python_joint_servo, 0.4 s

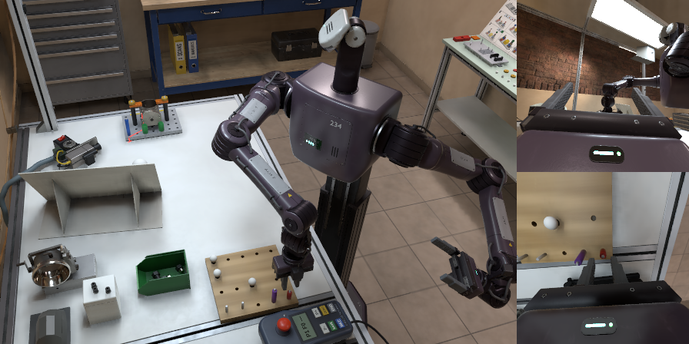R joints 91 -8 -111 80 -69 5 123, 409 105 90, 0 0 -100, -82 57 0, 29. L joints 121 141 -131 97 -43 101 -148, 250 444 319, 45 -69 57, -84 -55 0, 110. Torso joints 854. Base. Camera 1182 535 1282, -61 -45 -65, -61 79 3
right.servo_j([1.594, -0.145, -1.944, 1.389, -1.202, 0.089, 2.150])
right.gripper.move(0.029)
left.servo_j([2.104, 2.454, -2.293, 1.690, -0.746, 1.756, -2.577])
left.gripper.move(0.110)
torso.move(0.854)
base.move(0.000, 0.000, 0.000)

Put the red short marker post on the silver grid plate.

right.servo_j([1.591, -0.146, -1.947, 1.386, -1.199, 0.087, 2.148])
left.servo_j([2.104, 2.453, -2.294, 1.687, -0.745, 1.758, -2.576])
